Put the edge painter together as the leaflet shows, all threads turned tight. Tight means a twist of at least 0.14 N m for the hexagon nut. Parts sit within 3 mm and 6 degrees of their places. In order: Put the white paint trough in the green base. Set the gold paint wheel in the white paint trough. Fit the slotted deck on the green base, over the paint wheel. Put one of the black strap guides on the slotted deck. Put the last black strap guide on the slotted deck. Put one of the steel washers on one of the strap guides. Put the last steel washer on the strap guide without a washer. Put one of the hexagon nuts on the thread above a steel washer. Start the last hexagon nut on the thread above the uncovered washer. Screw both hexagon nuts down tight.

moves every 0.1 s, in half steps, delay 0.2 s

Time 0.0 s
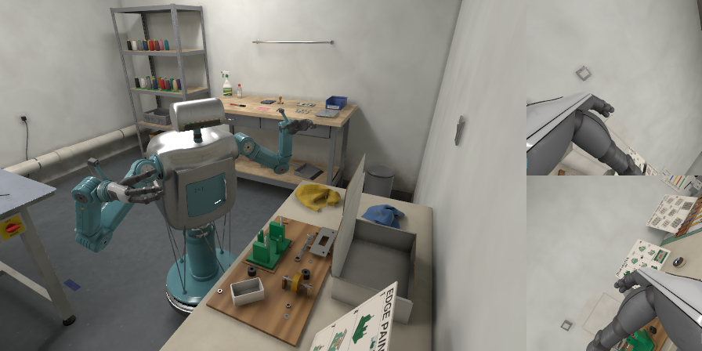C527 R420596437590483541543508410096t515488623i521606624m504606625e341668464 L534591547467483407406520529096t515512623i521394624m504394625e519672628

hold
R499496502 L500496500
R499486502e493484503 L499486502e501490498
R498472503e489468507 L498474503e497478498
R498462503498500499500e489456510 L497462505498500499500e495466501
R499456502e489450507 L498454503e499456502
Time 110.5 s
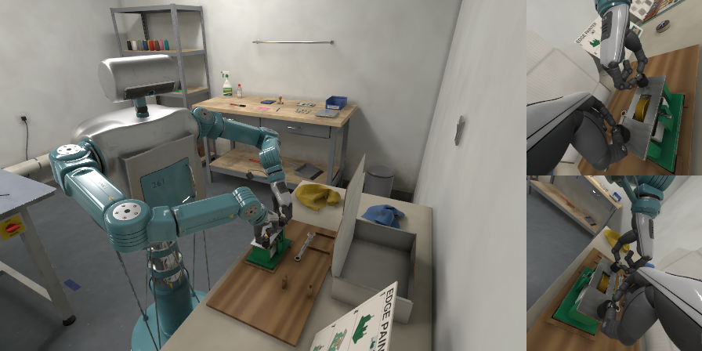C527 R500650436500600500558500581007t518531606i518562608m506543573e423597383 L513650463499600500444499583006t518468606i518438607m506457571e500609557

R500500506500438500500i500495500 L501500501500440500500i500504500
R497502503500468500500i500495500 L500500500501468499500t500502500
R499500501499498501500i501495500 L500502500501498499500t500499498i500502499
R499502499499528501500i501495500 L501502499501530501500t501498498m500500497
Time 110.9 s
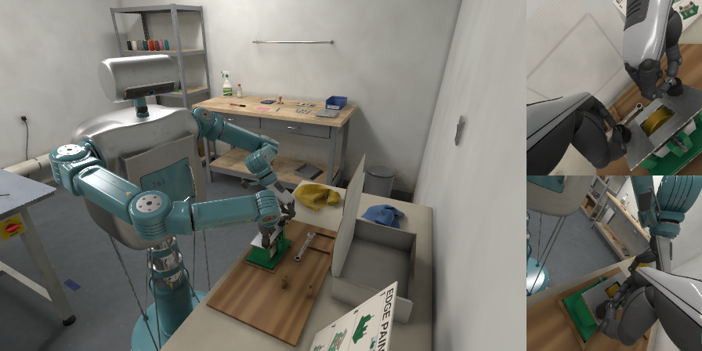C527 R500650436500600501512499599004t518531607i518558608m506543574e431598395 L513650464500600499411500545002t518466607i518441608m506457574e500616548

R501502499497552500500i500499499e468498449 L500502500501554501500
R500502497497572500500t500504498i500497497m500500499 L501500499500574500500t500496499i500503499m500500497
R499502496500584500500t501507497i501495496m500500497 L500502497500584500500i501504499m500500497
R499502499501586499500t501508497i501493496 L500502497499586501500t500495498i501505498m500500497
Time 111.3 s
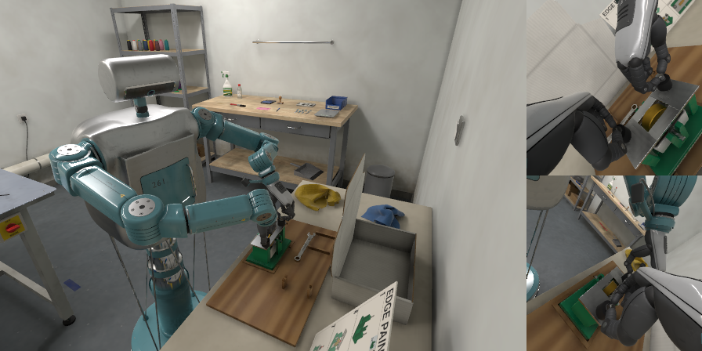C527 R500650436500600500537500593003t517531607i519556608m506543574e428598391 L513650464500600500425500566002t518466606i518441607m506457571e500614551

R497502500503584500500m500500497e476488470 L500502497500584500500i501505498m500500497e507466517
R497502503501582501500m500500497e485510486 L500502497500580500500t501494497i501506497m500500497
R497502503501584501500i502492495m500500497 L499502499500584500500t501493497m500500497
R497502503500590500500 L499502499500590500500t501492497i501506497m500500497
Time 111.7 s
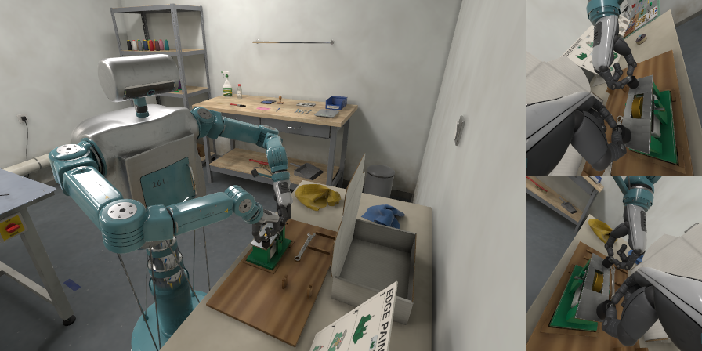C527 R500650435500600500584500555002t517533607i518557608m506543571e421595381 L514650463500600500478500598002t517466606i519442607m506457568e501607558

R497502503500596500500t501506497m500500497 L499502499500596500500
R497502503500604500500 L497502497500604500500m500499498
R498502504500602500500 L496502498500602500500
R498502504500586500500m500500497 L496502498500586500500
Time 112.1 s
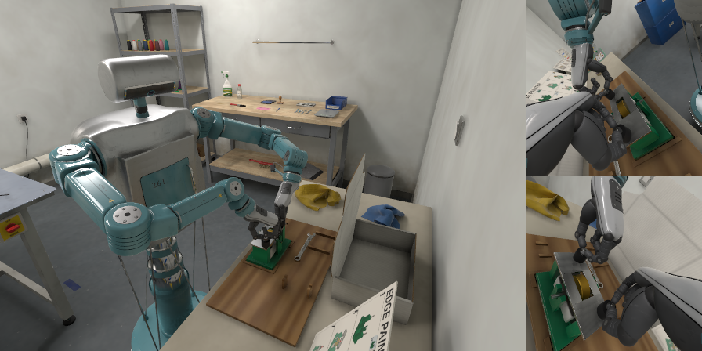C527 R499650435500600500600500491002t517534606i519557609m506543567e422599383 L513650463500600500543500590002t518466606i519442608m507456565e504605552

R498502504499558501500 L496502498501558501500
R500502503499528501500 L497502500503528500500
R500502503t502505497m500501499 L497502500
R500502503499502501500 L497502500501502499500
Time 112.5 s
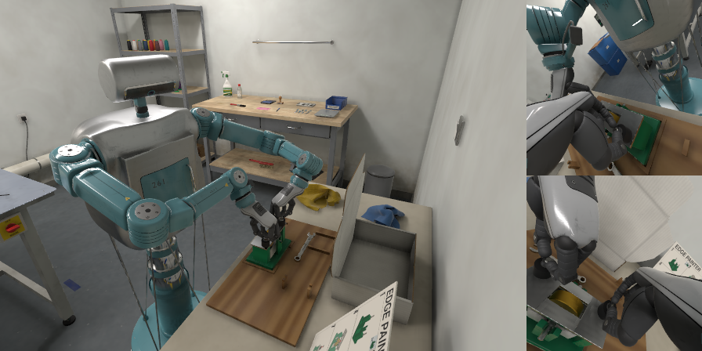C527 R499650435501600500581499442001t517534606i519557608m507543564e429603394 L513650462499600499582501557002t518466607i519442607m507456564e506606538

hold
hold
R500500500500500500500
hold
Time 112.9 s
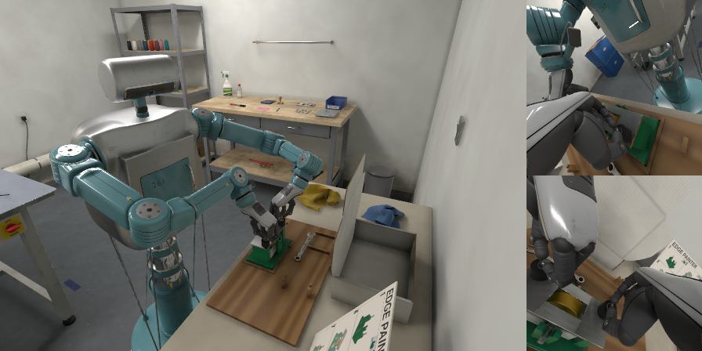C527 R499650435501600500580499440002t517534606i519557608m507544563e429603395 L513650462500600500583500555002t518466607i519443607m507456564e506606537

hold
hold
R500500500500500500500
hold
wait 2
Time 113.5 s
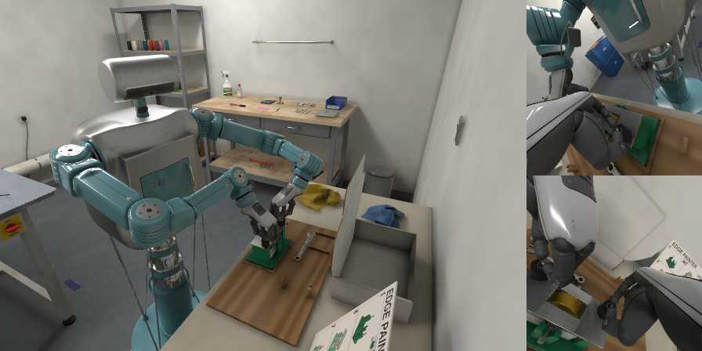C527 R499650435502600500580499440002t517534606i519557608m507544563e429603394 L513650462500600500583500555002t518466607i519443607m507456564e506606537

R501500501499496501500t501504498i500493497 L499502499501496501500t500494497i501505498m500500499
R500502503499488501500t500501499i500498499 L499502499501490501500t500498499i500502499
R503502503499470501500t500499500i500501500 L500502500500470500500t500501500i500499500m500500501
R501502501500446503500t500498500 L500502500500446500500t500501500i500498500m500500501
R503502500500418503500t500497501i500502500e466484447 L501504501501416499500t500502500i500497500
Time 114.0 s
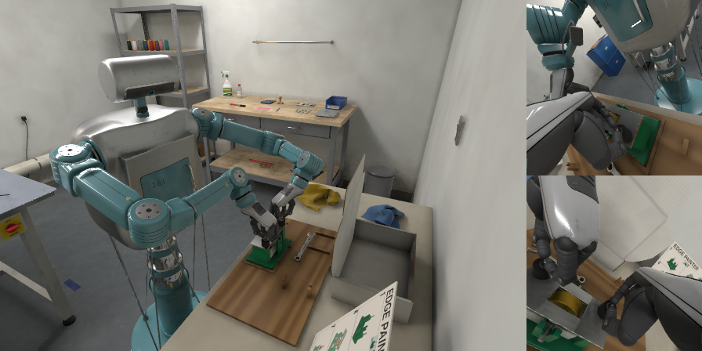C527 R499650435501600500583499444002t517534606i518557609m507544563e429603394 L513650462499600500582500558002t518466607i519443607m507455563e506606537

R503502500500398500500t500497501i500502500 L503502503501398499500t500502500
R500500500501398499500t500497500i500503500e469476453 L500500503500398500500t500502500
R501500499501406499500e482470468 L500500503497406500500
R504500499501412499500t500500499i500502499m500499503 L501500501497412500500t500499500i499498500m500501502e480524531
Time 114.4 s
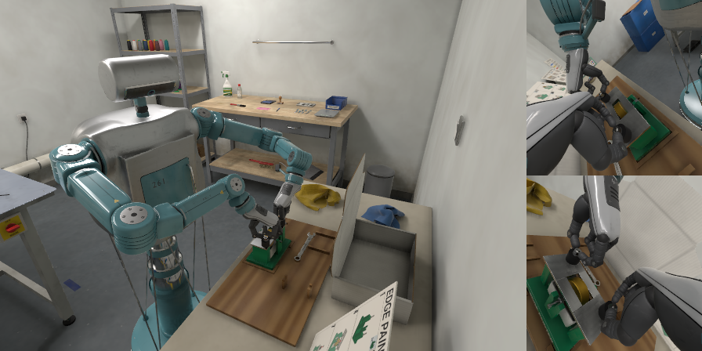C527 R499651436500600499600500496006t517531607i519559609m507544563e423600385 L514650463500600501539499592006t518468607i519440607m507456564e504606550

R504498499500416500500t500503500m500500506 L501498501499416501500t500499500m500501506e474554507
R503498500500418500500i499501499m500499507 L500500503499416501500m500501507
R501498501500414500500t500502500m500500506 L503500503500414500500m500500506e487542479
R500502503500410500500m500500504 L501500501500410500500m500500505
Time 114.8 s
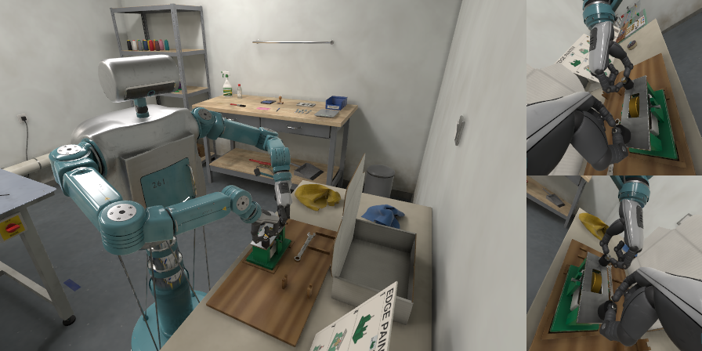C527 R500651436500600500582500558008t517530606i519562608m507544566e421596381 L513650463500600500475500597006t518469607i518438607m507456566e499611557

R500502506500410500500t500500499i500497500m500500504 L501500501500410500500t500496500i500503500
R500500506500420500500i501495500 L500500503501420499500t500495500i501505500
R498500504500436500500 L500500503501438499500
R499500501500466500500i500495500 L500500500501468499500t500502500i501505500
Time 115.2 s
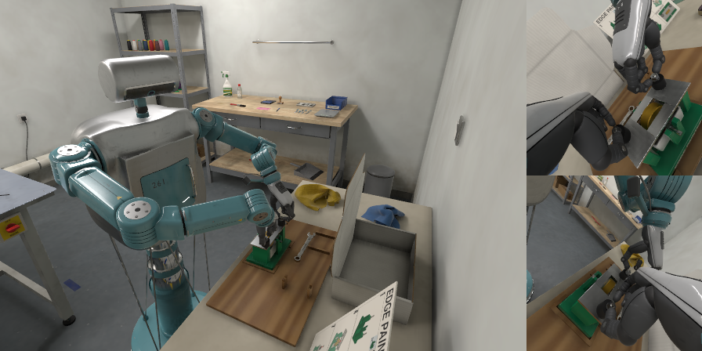C527 R500650436500600500532500595006t518531606i518562608m507543573e428599390 L513650463499600499422500562005t518468607i518438608m507457573e497620551

R500500500500498500500i500495500e503492500 L501502499501498499500t500500498i500501499
R500502497499530501500i500495500e480496462 L501502499500530500500t500498497i500502498m500500498
R500500497497556500500i500499500 L499502499501556501500m500500497
R500502497499574499500t500503499i500498498m500500499 L500502500501574501500t500496499i500503499m500500497
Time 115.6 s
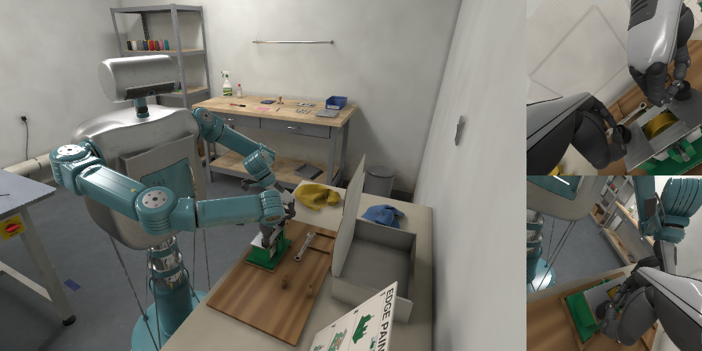C527 R500650437500600501506499600004t518531606i519556608m507543574e433597398 L514650464500600500408501539002t518467607i519442608m507457574e497623544

R499502496500584500500t501506498i501495496m500500497 L500502497500584500500m500500497
R499502496500586500500t501507498i502493496 L500500497500586500500t501496499i501505499m500500497
R499502499503582500500m500500497 L500502497499584501500t501495498i501505498m500500497
R497502503503580500500m500500497e481504482 L500502497499580501500t501494497i501506497m500500497e512466511
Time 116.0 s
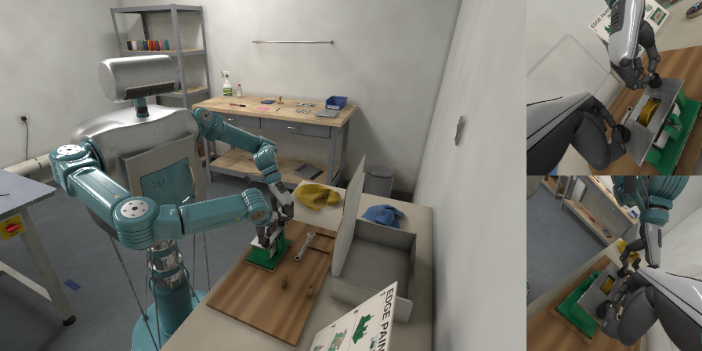C527 R500650436500600499553500585002t518532606i518556608m507543573e425597385 L513650463500600500438500578002t517466606i518442607m507457571e498617554

R497504503500582500500t500505497m500500497e489528497 L499502499500582500500
R499504501500588500500i500492495m500500497 L499502499500588500500t501492497i501507497m500500497
R499504501500594500500 L500502497500594500500
R499504501500604500500m500500497 L497502497500604500500
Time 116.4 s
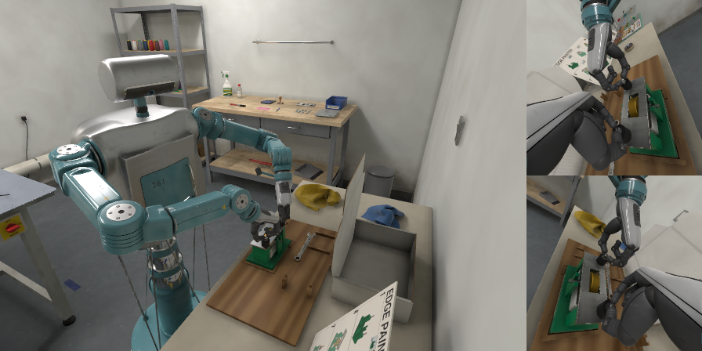C527 R500650435500600500591500540001t517533606i520557609m507543569e421596380 L513650463500600500494500600002t517466606i518442608m507457567e500610557

R499504501500608500500 L497502497500606500500m500499498
R499502501499594499500m500500497 L497502497500592500500
R500502503497568500500t501503499i501494497e532508551 L497502497500568500500t501494498i501504498
R500502503t500501499i500498499m500500501 L499502499500534500500t500498499i500501499m500501501
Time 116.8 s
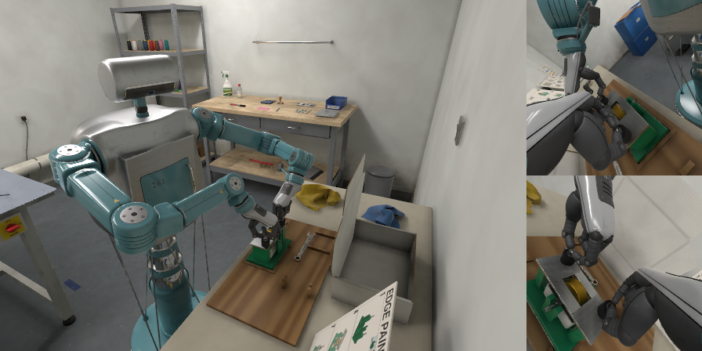C527 R499650435500600501595500469002t517533606i518557609m507543566e425601388 L513650463500600500562500579002t517466607i518443608m507456564e504610544

R500502503499500501500t500499500i500501500 L499504499501502499500t499500500i500499500
R501504501499470501500t500498500 L500504500501470499500t499501500i499498500
R503504500499446501500t501497501i500502500 L501502501503444500500t499503500i499497500
R501502499500418503500t500496501i499503500e466484447 L501502501503418500500t500503501i500497500
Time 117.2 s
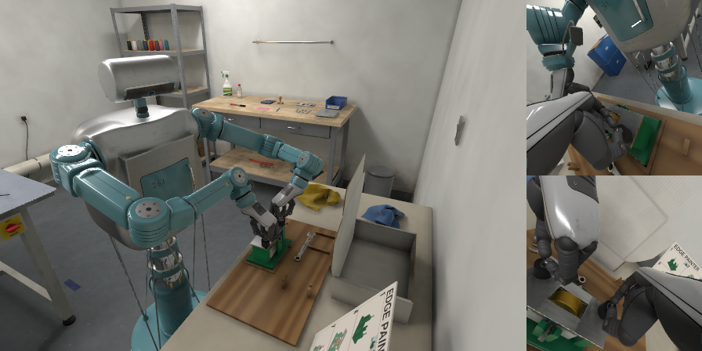C527 R499650435501600500583499444002t517534606i518558609m507543566e429602394 L513650462500600499581501558002t518467607i518443607m507457564e505610537

R501500499501400501500t500497500 L501502501500400500500t500502500
R501498501501398499500t500499500i500502500m500500501e470472454 L501500504499398499500t500499499i499498500m500500504
R501498501500404500500t500502499i500502499m500500504 L500500503500404500500t500499499m500500505e480504553
R504498499500410500500t500503500i500501499m500500506 L499500501499410501500i500499500m500500506e476530527
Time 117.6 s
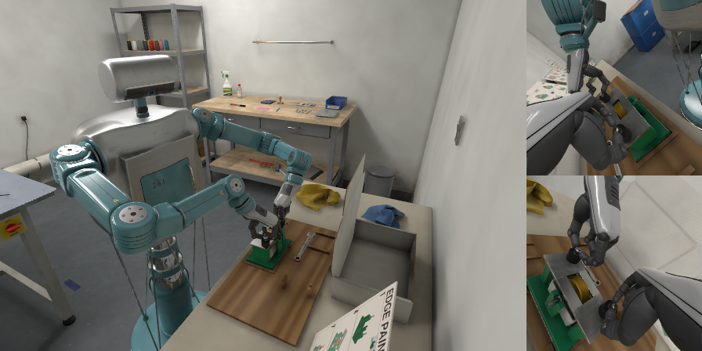C527 R499651435500600500600500496007t517529607i518561609m507543566e423599384 L513650462500600501538499592006t517470607i518439608m507457565e502611550

R504498499501414499500m500500506 L501500501499414501500m500500505e475542508
R503500500501418499500 L503500503500416500500m500500504
R503500503500416500500 L501500501500414500500
R503500503500412500500t500501500 L500500503500412500500m499499502
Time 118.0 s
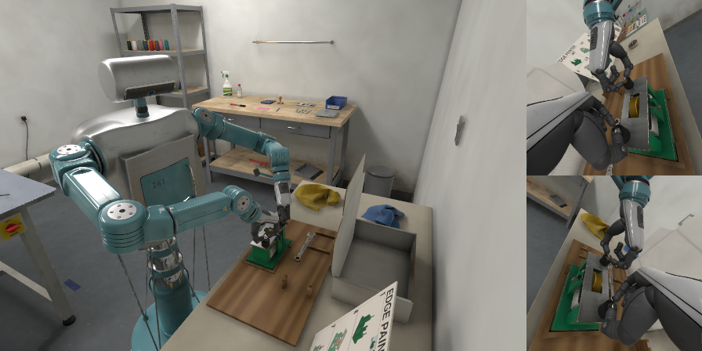C527 R499651436500600500581500559006t517531607i518562608m507543572e421595381 L513651463500600500473500596006t517469606i518438608m507457571e498615557

R501500504500414500500t501500500i501495500m500500501 L501500501499416499500t500495500i500505500
R498500504500426500500 L501500501499428499500
R497500505500450500500i500495500 L499500501500450500500
Ri501495500 L500500500503480500500t500502500i500501500
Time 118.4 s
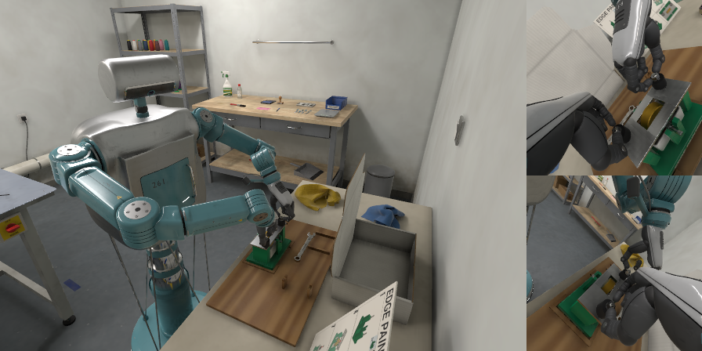C527 R500651436500600500532500595006t517531607i518561608m507543573e428599390 L514650463500600500422500562005t517468606i518439608m506457574e496622550

R500500500500510500500i501495500 L501502499503512500500t501500498i501503498
R500500497500540500500t500500499i501495499 L501502499500540500500t501498498i501504498m500500497
R500502497499564501500t500503498i500498498e462498440 L500502500500562500500
R500502494499580501500t500506498i500496497m500500498 L499502499500578500500t500496499m500500497
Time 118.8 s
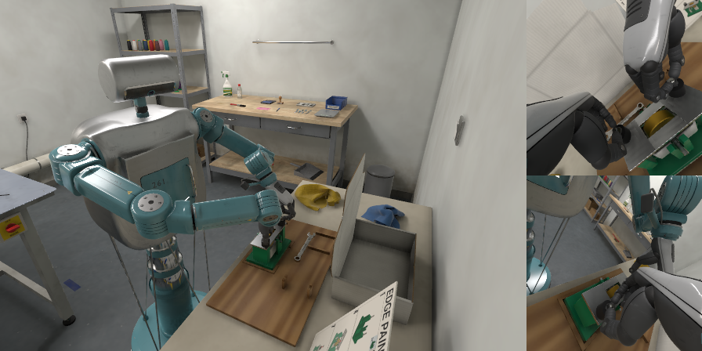C527 R500650436500600501514499599003t518531607i519555609m507543574e431598396 L513650463500600500412500548003t517467606i518442608m506456574e495625545

R499502496500586500500t501509497i501494496m500500497 L500502497500586500500i500504498m500500497
R499502499501584499500i501493496m500500497 L500500497500586500500t501495498i501505498m500500497
R497502500501580499500i502492495m500500497e479500476 L500500497500582500500i501506498m500500497
R497502500500582500500m500500497e488518492 L500502497499582501500t501494497m500500497
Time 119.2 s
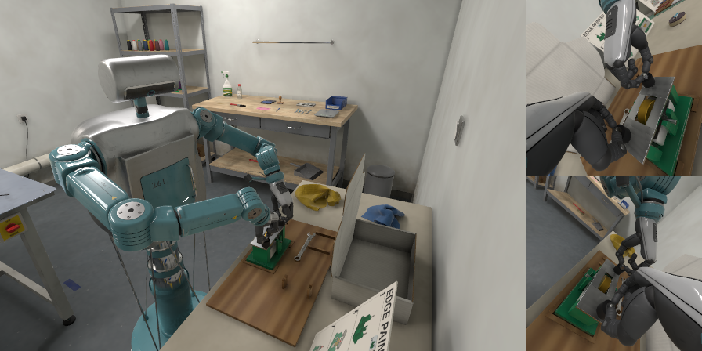C527 R500651436500600499563501578002t518533607i518556609m507543572e423597384 L513650463500600500448500586002t517466606i519442607m506456570e497618555

R499502501501588501500t501506497m500500497 L499502499499586501500t501493497i501507497m500500497
R497502503501592499500 L499502499500592500500m501500497
R497502503500600500500m500500497 L497502497501600499500
R497502503500606500500 L497502497500606500500m500499498
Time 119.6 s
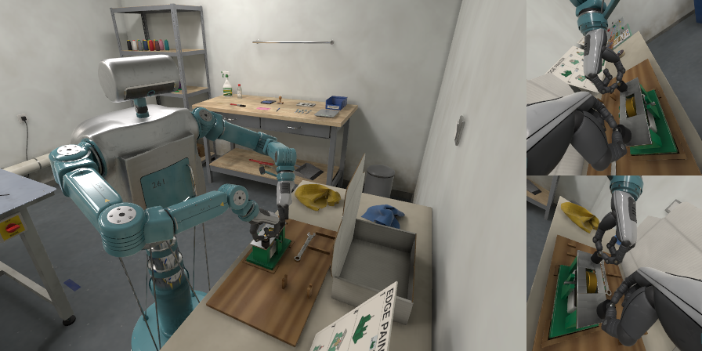C527 R500650435500600500596500528002t518533607i519556609m507543569e421598381 L513650463500600500507500600002t518466606i519443608m506456566e499613555

R498502504500596500500 L497502497500596500500
R498502504500576500500m500500497e535508557 L496502498500576500500
R498502504499544501500 L497502500500546500500
R500502506499518501500
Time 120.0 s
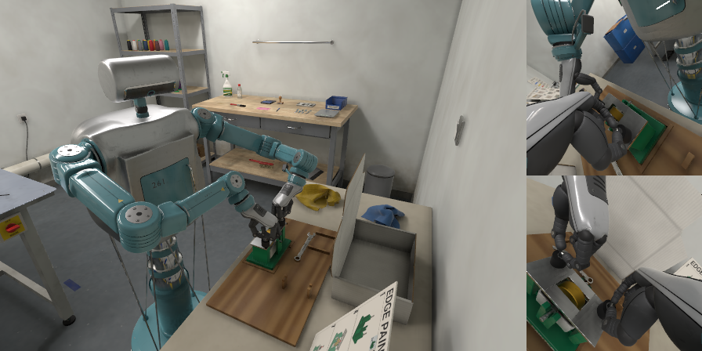C527 R499650435501600500591500458001t518533607i519557609m507543566e427602390 L513650462500600500571500571002t518467607i519443608m506455564e503612540

Rm500501499
R501502504
R500500500500500500500
hold
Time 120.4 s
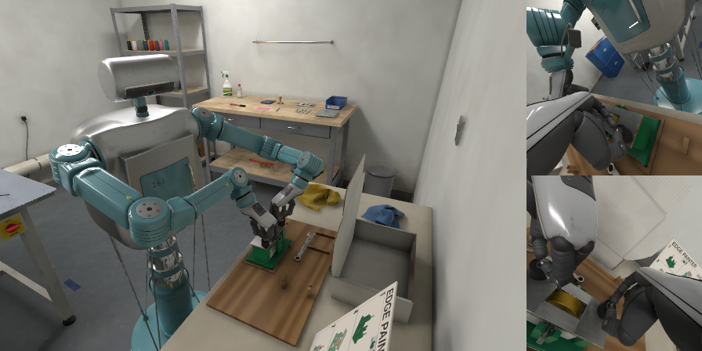C527 R499650435501600500580499440002t518533607i519557609m507544563e429602395 L513650462499600499584501555003t518467607i519443608m506455564e504611535

hold
hold
R501500501t501505498m500501500 Lt500492496i501506497m500500499
R503500503499496501500t500502499i500496498 L500502500501496499500t500496498i500503499
R501502504499488501500t500499500i500501500m500499500 L500502500501490499500t500501500i500500501m500500501
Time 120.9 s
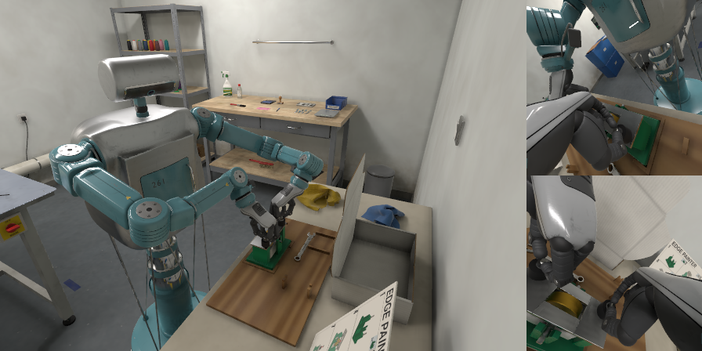C527 R499650435501600500580499440002t518533607i519557609m507544563e429602394 L513650462500600499583501555003t518467607i519443608m506455564e504611535

R501502504500468500500m500499500 L500502500500470500500i500499500m500500501
R503502503501444501500t500498500i500502500 L501504501500444500500t500502500i500498500
R503502500500418503500t500497501i500502500e466484447 L501502501500416500500t500503500i500497499
R503500500500400500500t500496500i500503500 L503500503500398500500i500497500
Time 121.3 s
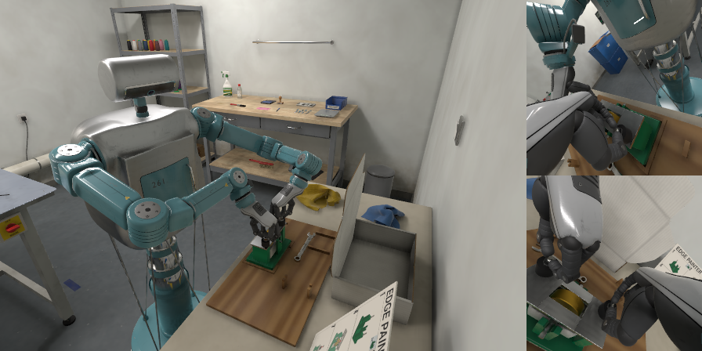C527 R499651435501600500586499449003t518533607i519558609m507544563e428602393 L513650462500600500577500563003t518467607i519443608m506455564e504612537

R500500500500398500500e469472453 L503500503500400500500
R501500499500406500500t500499499i500503499m500500502 L501500501499408501500t501500500
R504500499500412500500t500502500i499502499m500499506 L501500501499412501500t500499500i499499500m500500501e478522530
R503500500503416500500t500503500i499501499m500499508 L501500501499414501500t500498500i499499500m500501505
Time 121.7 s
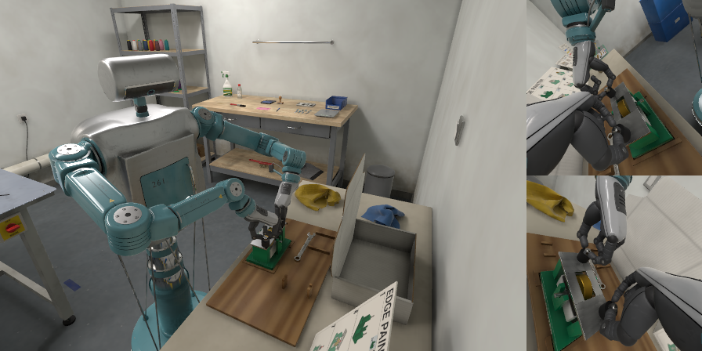C527 R499651436500600499599500514008t518529607i519561609m507544563e422598382 L513651463500600501521499598008t518470607i519440608m506455564e500613552

R503498500501418499500m500499507 L501500501500416500500m500501507
R501500501500416500500m499501505 L501498501500414500500i500499500m500501507
R500500503500412500500 L500500503500410500500m500500505
R501500504500410500500t500500499i500497500m500501502 L500500503499412499500t500497500i501504500m500500504
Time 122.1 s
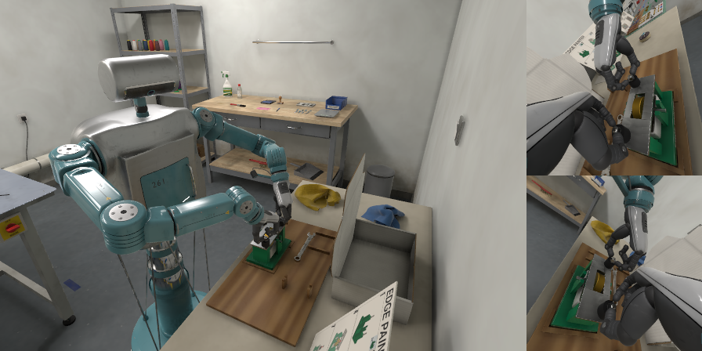C527 R500651436500600500573500569007t518530607i518562608m507543571e422597382 L513650463500600500460500592007t518469607i518438608m506456568e496617556

R498500504501420499500i500495500 L501500501499422499500t500495500i501505500
R498500504500436500500i500495500m500500501 L500500500500438500500i501505500
Ri501495500e525484537 L500500500503466500500t500501500i500505500
R500500500499498499500i501495500 L500502500503498500500t500500498i500502498
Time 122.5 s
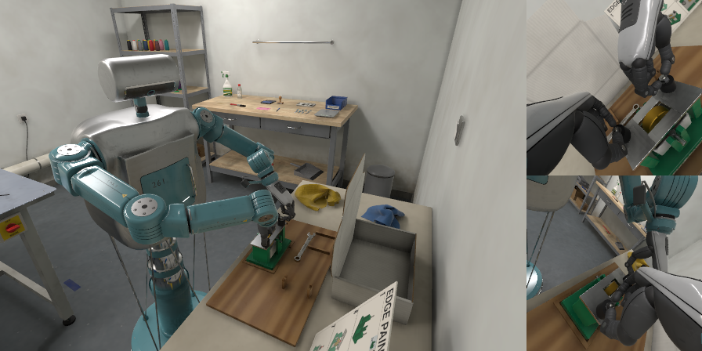C527 R500651436500600501519499598006t518531606i518560608m506544574e430599394 L513650464500600499414501551003t518467607i519441608m506457574e494625547

R500502497500530500500i501495500 L500502500501530499500t501497497i501504497m500500497
R500502497499556501500i500499499e464500441 L500502500500556500500t501493496i501506496
R500502497499574501500t500503500i500498498m500500499 L501500499500574500500i501506497m500500497
R499502496500584500500t501506498i501495496m500500497 L500502497500584500500t500493497i501507497m500500497
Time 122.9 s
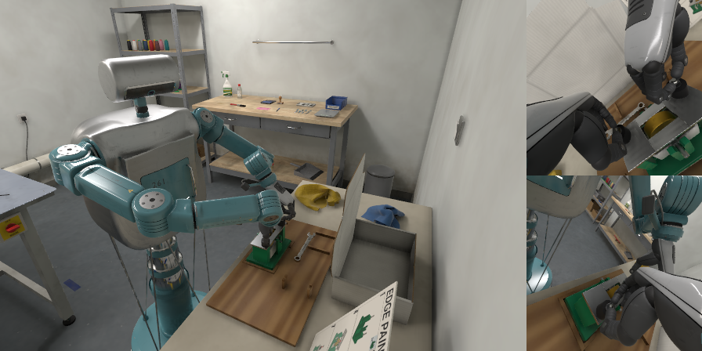C527 R500651437500600501514499599004t518530606i519555609m506544574e431598396 L514650464500600500411500546002t518467606i519442608m506457574e494626545

R499502496501586499500t501507498i501493496 L500502497500586500500m500500497
R499502499501580499500m500500497 L500500497499582501500m500500497
R497502503501576499500m500500497e483500481 L500502497499578501500t501493497m500500497
R497504503500582500500m500500497e485546498 L499502499500582500500
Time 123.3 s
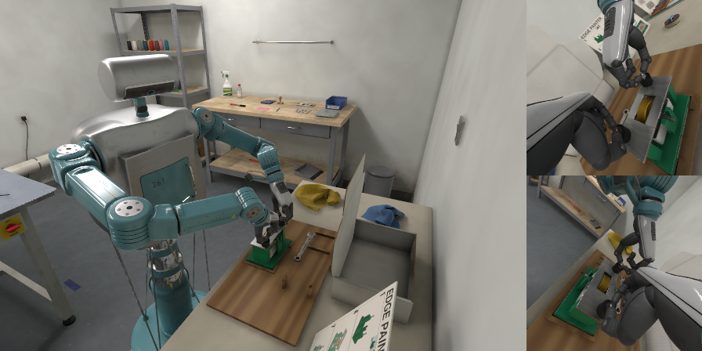C527 R500651435500600500566500575002t518533606i519556608m506544572e423595383 L514650463500600500451500587002t517466606i519442608m506457569e496618555

R499504501500594500500m500500497 L499502499500594500500m500500497
R499504501500604500500 L497502497500604500500
R497504503500612500500m500500497 L497502497500610500500
R497502503500608497500 L497502497500606500500m500499498
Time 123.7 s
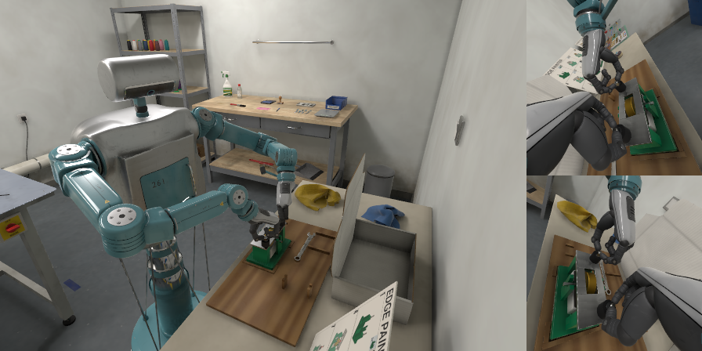C527 R499650435500600500597500524002t518533606i518557609m506544568e421599382 L513650463500600500511500599002t518466606i519443608m506456566e499614554

R498502504499588499500t500504497m500500497 L497502497500590500500
R498502504499560499500t500503498i501495497m500500499 L497502500500562500500t500496498i500504498m500500499
Rt500501500i500499500m500500501 L499502499t500499500i500501500m500501501
R501502504499494501500t500499500i500501500m500500502 L499502499501494499500t500501500i500499500
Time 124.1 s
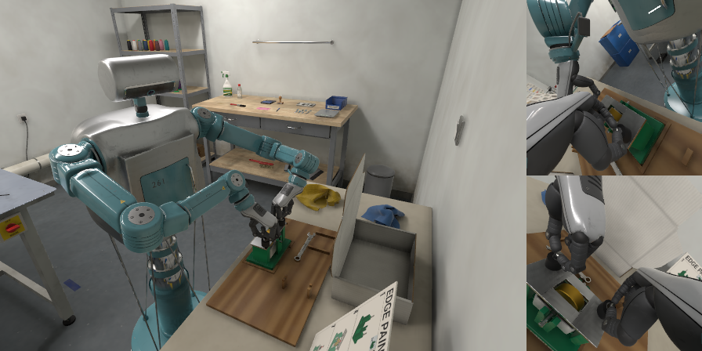C527 R499650435501600500588500452002t518533606i518557609m506544565e427604392 L513650462500600500575500566002t518466606i519443608m506456564e503613538

R503502503499464501500t501498500i500501500 L500502500501464499500t499502500i500498500
R503502500500438500500t501497500i500502499 L501502501501438499500t500502500i500497500
R503502500500414500500t501496500i500502499e466484444 L501502501501414499500t500503500i500497500
R503500500500400500500t500497501i500502500 L501500501500400500500t500502500
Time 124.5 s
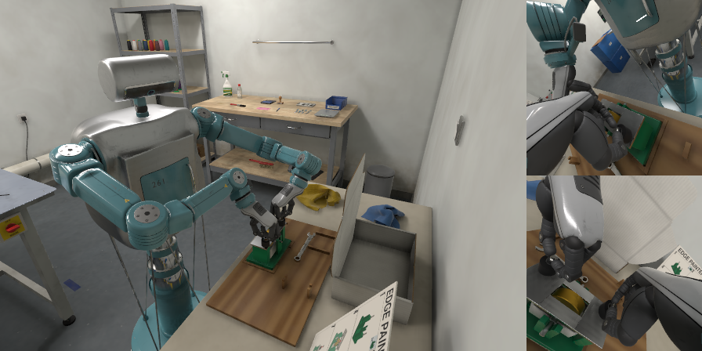C527 R499651435501600500588499452003t517533606i518558609m506544566e427604393 L513650462500600500575500566003t518468607i519442608m506457564e503613538

R501500501500398500500t500499500i500503500m500500501e474470456 L503500503499400501500
R503500500501404501500t500502500m500500504 L503500503499404501500t500499500i500498500m500500503
R503498500501410501500m500500506 L500500503499410501500t500498500m500500506
R503498500501416499500i500500499m500500506 L500500503499414501500i499499500m500500506
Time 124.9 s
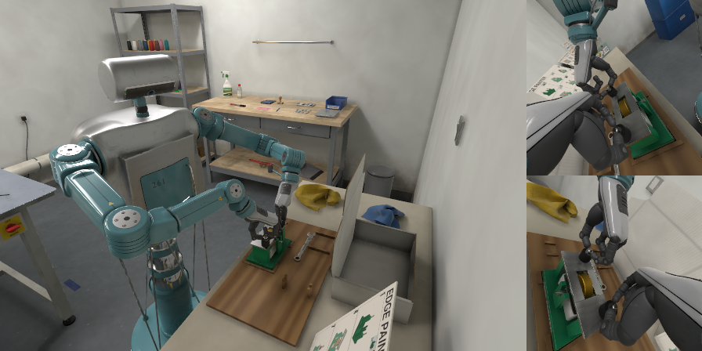C527 R499651436500600500598500517008t518529607i518561609m506544567e421600382 L514651463500600501518499598007t518470607i519439608m506457564e500614553

R503498500501416499500 L501500501500416500500m500500506
R501500501500412500500 L501500501500412500500
R503500503500408500500t499500500i500498500m500500501 L501500501500410500500t500498500i500502500m500500503
R500500506501416499500i500495500 L500500503500418500500t500495500i501505500
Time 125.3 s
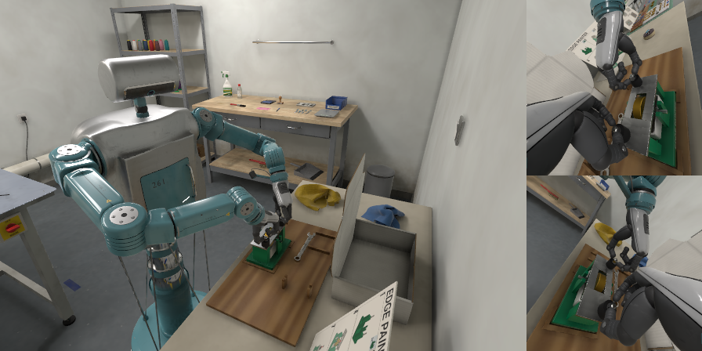C527 R500651436500600500569500572007t518531606i518562608m506544573e422599383 L513651463500600500456500590006t518469607i518438608m506457571e497616556

R498500504501430499500 L499500501500430500500
R499500501499458499500i500495500 L500500500501458499500t500501500i501505500
R500500500499490499500i500495500 L501500499501488499500t500501499i500501499
R501500499499522501500i500495500e484496476 L501502499500522500500t500498497i500503497m500499499
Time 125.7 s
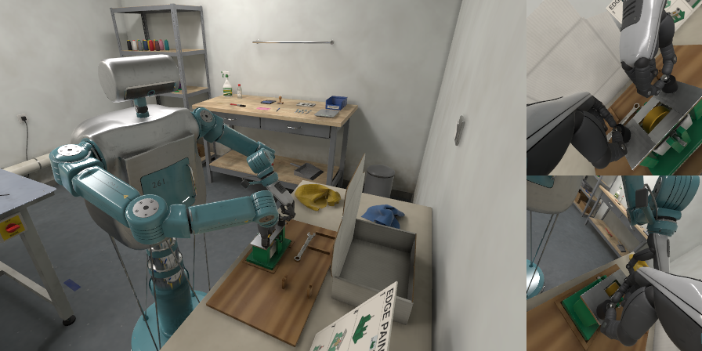C527 R500651436500600501516499599005t517531606i518558608m506543574e431600395 L513650464500600499413500550002t518466607i518441608m506457574e495624547

R500502497499548501500t500501499i500499499 L500502500500548500500t501493496i501505496m500500497
R502502496497568500500t501504498i501497497m500500499 L500502500500568500500
R500502494500582500500t501507497i501495496m500500497 L500502497500582500500t501493497i501506498m500500497
R499502496501588499500t501507497i501493496 L500500497500588500500m500500497
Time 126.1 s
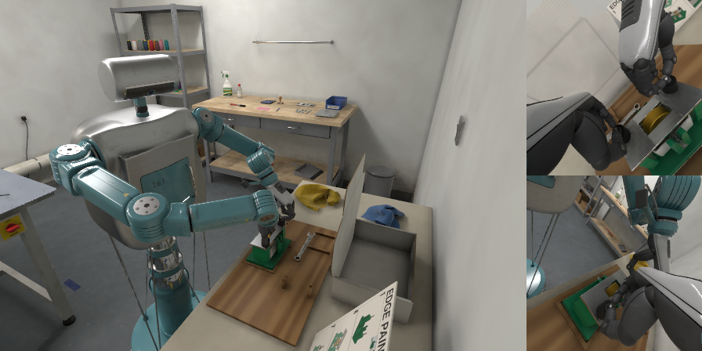C527 R500651436500600500527500596004t517531607i519555609m506543574e429599392 L513650464500600500419500558002t518466606i518442607m506456573e496622549

R497502500501586499500m500500497e472498466 L500500497500588500500m500500497
R497502500503586500500m500500497e481514485 L500502497500586500500m500500497
R497502503501590501500m500500497 L500502497500590500500
R497502503500594500500 L500502497500594500500m500500497
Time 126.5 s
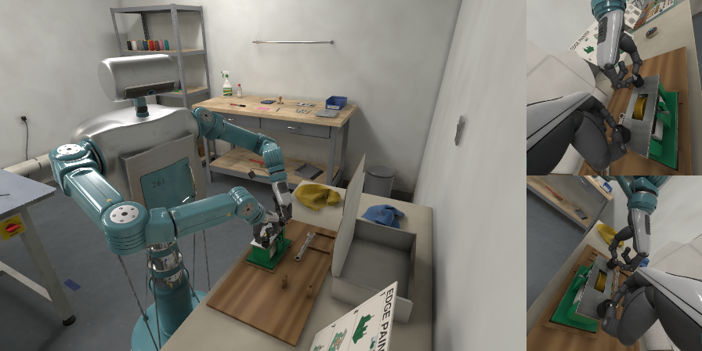C527 R500651435500600499577500564002t518533606i518557608m506544571e421598382 L514650463500600500467500595002t518466606i518442607m507457569e497615557

R497502503500600500500m500500497 L499502499500600500500
R497502503500606500500 L497502497500606500500m500500497
R498502504500602500500 L497502497500602500500
R498502504500586500500i502492495m500500497 L497502497500584500500
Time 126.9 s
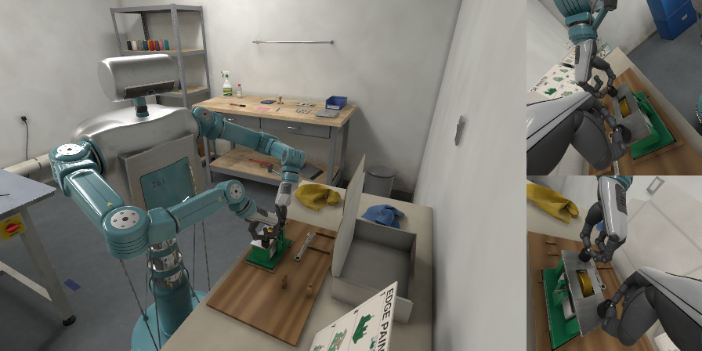C527 R499651435500600500600500501002t518534606i518557609m507544568e422602384 L513650463500600500534500594002t518466606i518443607m507457566e501612551

R500502503500558500500 L496502498501558501500m500499499
R501502504499528501500 L497502500503528500500
Rm500501499
hold
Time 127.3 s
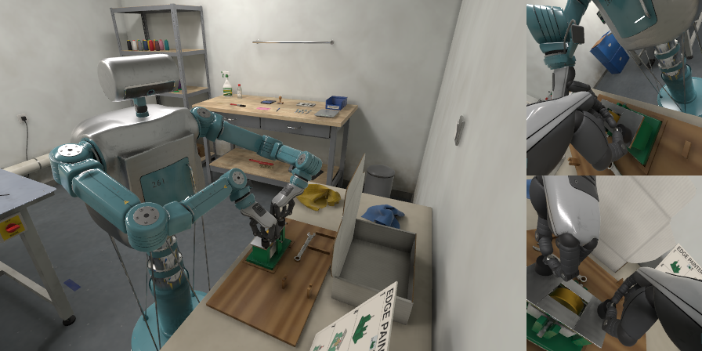C527 R499651435501600500582499443002t517534606i519557609m507544564e428606394 L513650462499600499581501558002t518467607i519443607m507456564e504611536

hold
R500500500500500500500
hold
hold
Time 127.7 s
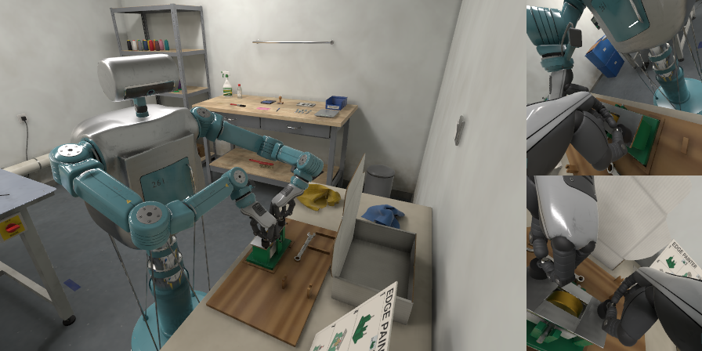C527 R499651435501600499580499440002t517534606i519557609m507545563e428606396 L513650462500600500583501555002t518467607i519443607m507456563e504611535

hold
R500500500500500500500
hold
hold
hold
